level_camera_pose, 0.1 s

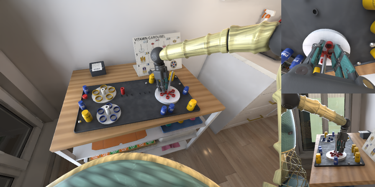R 156 520 565, 24 95 -18, 63 -1 78, 32. Camera 1372, 0 71 70, 100 0 0
R539630391524595482563499578032

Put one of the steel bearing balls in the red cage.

R535625395523596484558500582032
